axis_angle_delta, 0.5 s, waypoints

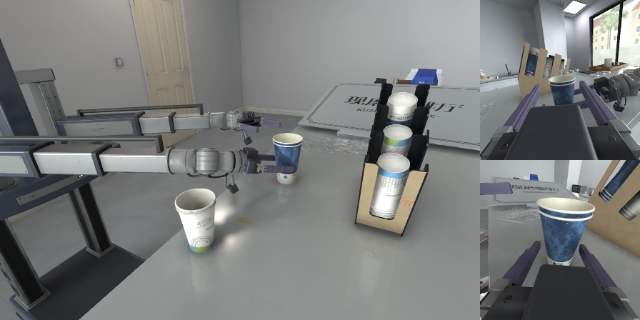R 884 297 64, 57 78 -26, 81 -59 0, 80. L 803 373 150, 86 -51 11, -51 -86 0, 80. Camera 1139 -373 406, -47 78 -42, 87 50 -5

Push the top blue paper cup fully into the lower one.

right position: -5.4 -7.3 -0.2; rotation: -0.80 0.60 -0.08 0.5
left position: 0.0 -0.1 0.0
